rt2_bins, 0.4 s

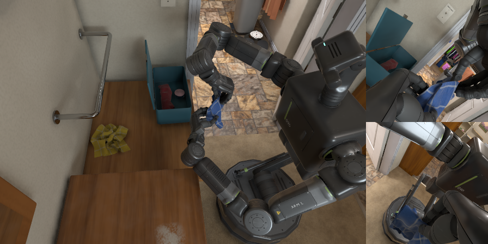R 335 -203 302, 0 0 -100, -99 11 0, 0, tips 16 37 124, 17 52 126, 4 47 126, -12 47 122, -27 49 110. L 372 -170 242, -88 -44 -16, -45 89 0, 29, tips 15 -24 124, 21 -68 126, 4 -67 125, -12 -70 122, -28 -63 109. Base. Camera 650 415 1021, -15 -58 -80, -98 21 3

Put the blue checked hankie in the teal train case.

0 128 128 128 128 128 128 255 128 128 128 128 128 128 128 128 128 128 128 128 128 128 128 128 128 128 128 128 128 216 128 124 128 128 134 128 128 133 128 128 133 128 128 133 128 128 128 128
